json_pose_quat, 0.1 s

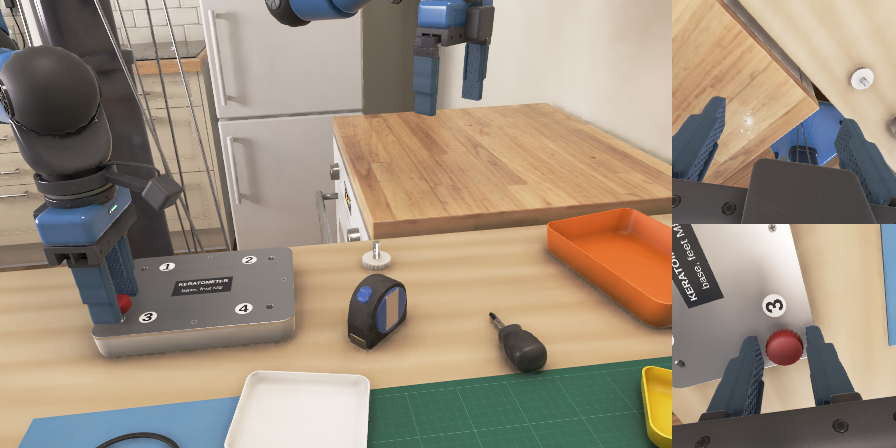R 495 -210 61, 0 0 -100, 73 -68 0, 37. L 589 246 206, 0 0 -100, 0 -100 0, 94. Base. Camera 983 -314 371, -67 58 -47, 67 74 -4
{"right": {"position": [0.495, -0.210, 0.061], "rotation": [0.000, 0.917, 0.399, -0.001], "gripper": 0.037}, "left": {"position": [0.589, 0.246, 0.206], "rotation": [0.000, -1.000, 0.000, 0.000], "gripper": 0.094}, "base": [0.000, 0.000, 0.000]}

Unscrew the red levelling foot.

{"right": {"position": [0.495, -0.210, 0.060], "rotation": [0.000, 0.983, 0.183, -0.001], "gripper": 0.032}, "left": {"position": [0.589, 0.246, 0.205]}}
